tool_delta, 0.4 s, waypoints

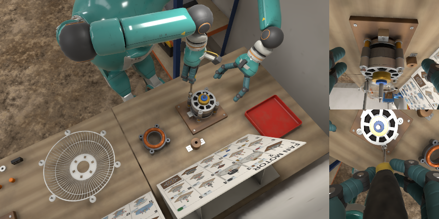R 76 676 493, 0 100 0, -45 0 -89, 15, tips 0 -17 145, 12 15 146, -12 16 146. L 223 804 525, -50 82 -28, 48 -1 -88, 105, tips 0 61 146, 12 -60 147, -12 -61 147. Base. Camera 930, -2 88 47, 100 3 0

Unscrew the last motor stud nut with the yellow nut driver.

R500500505500500500485t500521490i500484493m500483493 L500500500500500500501t500501500i500500500m500500500 B500500500
